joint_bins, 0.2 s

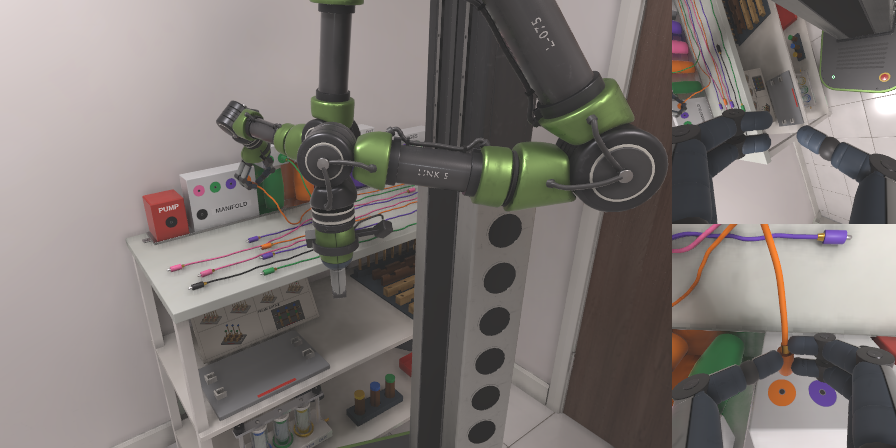R joints 55 -2 99 -41 -90 -82, 254 -602 132, 10 -19 -98, 88 48 0, 4, tips 0 -9 126, 12 11 131, -12 13 132. L joints -21 -42 140 0 -100 -79, 171 91 208, -14 -62 -77, 11 76 -64, 21, tips 0 20 130, 12 -18 131, -12 -18 131. Torso joints 816. Base. Camera 322 772 591, -20 -89 -40, -97 24 -4

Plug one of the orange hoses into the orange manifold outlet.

128 129 126 127 127 129 0 128 128 128 128 128 128 128 128 128 128 128 128 128 128 128 43 128 128 128 128 128 128 128 128 128 128 128 128 128
